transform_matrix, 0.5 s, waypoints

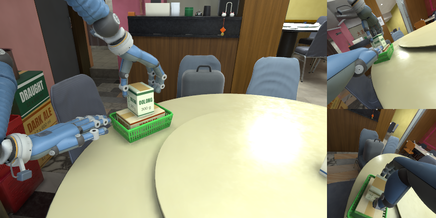R 853 -77 197, 4 13 -99, 98 -22 1, 109, tips 26 8 198, 37 142 200, 7 142 199, -22 143 193. L 547 -103 17, 45 0 -89, -87 -23 -43, 46, tips 92 -165 119, 47 -229 154, 8 -245 162, -31 -231 155. Camera 275 -702 515, 69 58 -44, 64 -77 0
right matrix: 0.215 0.976 0.037 0.853 0.967 -0.218 0.129 -0.077 0.134 0.008 -0.991 0.197; gripper: 0.109; thumb: 0.026 0.008 0.198; index: 0.037 0.142 0.200; middle: 0.007 0.142 0.199; ring: -0.022 0.143 0.193
left matrix: 0.209 -0.870 0.446 0.547 -0.972 -0.234 0.000 -0.103 0.105 -0.434 -0.895 0.017; gripper: 0.046; thumb: 0.092 -0.165 0.119; index: 0.047 -0.229 0.154; middle: 0.008 -0.245 0.162; ring: -0.031 -0.231 0.155

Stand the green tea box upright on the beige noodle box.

right matrix: 0.215 0.976 0.035 0.840 0.968 -0.218 0.129 -0.085 0.133 0.006 -0.991 0.277; gripper: 0.112; thumb: 0.026 0.005 0.198; index: 0.037 0.144 0.200; middle: 0.007 0.144 0.199; ring: -0.022 0.145 0.193
left matrix: 0.209 -0.870 0.447 0.547 -0.972 -0.233 0.000 -0.104 0.104 -0.434 -0.895 0.017; gripper: 0.045; thumb: 0.092 -0.166 0.119; middle: 0.009 -0.245 0.162
